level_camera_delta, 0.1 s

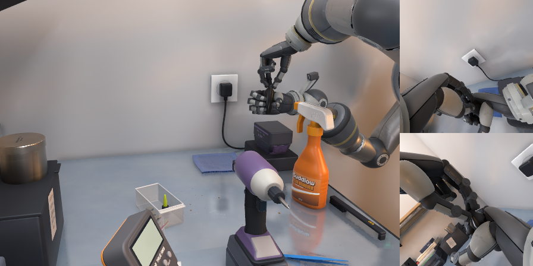R 147 210 916, -44 -3 -90, -89 -8 45, 22, tips 13 3 104, 17 38 77, 4 38 80, -9 34 76, -19 35 72. L 181 173 965, -14 99 0, 74 10 -66, 4, tips 13 -31 105, 20 -47 105, 5 -48 106, -8 -34 50, -18 -33 45. Camera 413, 0 30 95, 100 0 0

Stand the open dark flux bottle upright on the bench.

R500500500500500500507t500500500i501508507m500510509r499509509l501509507 L500500500500500500496t501489496i499504499m500506498r500499498l500499498
